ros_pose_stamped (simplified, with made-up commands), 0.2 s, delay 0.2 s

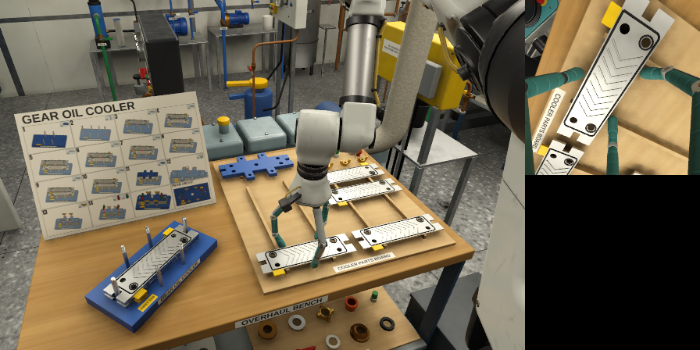R 216 -395 878, 0 0 -100, 42 -91 0, 86, tips 0 -50 199, 42 25 200, -42 25 199. Base. Camera 244 213 1483, 9 -82 -56, -99 -12 1
pose: {position: {x: 0.2157, y: -0.3949, z: 0.8785}, orientation: {x: 0.977, y: 0.214, z: 0.000, w: 0.001}}
gripper: {position: 0.0859}
thumb: {thumb_x: 0.0000, thumb_y: -0.0498, thumb_z: 0.1995}
index: {index_x: 0.0424, index_y: 0.0248, index_z: 0.1997}
middle: {middle_x: -0.0424, middle_y: 0.0249, middle_z: 0.1993}
base: {forward: 0.0000, left: 0.0000, turn_left: 0.000}

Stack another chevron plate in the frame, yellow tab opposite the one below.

pose: {position: {x: 0.2158, y: -0.3949, z: 0.8785}, orientation: {x: 0.977, y: 0.214, z: 0.000, w: 0.001}}
gripper: {position: 0.0730}
thumb: {thumb_x: 0.0000, thumb_y: -0.0463, thumb_z: 0.1995}
index: {index_x: 0.0357, index_y: 0.0199, index_z: 0.1997}
middle: {middle_x: -0.0375, middle_y: 0.0209, middle_z: 0.1994}
base: {forward: 0.0000, left: 0.0002, turn_left: 0.000}
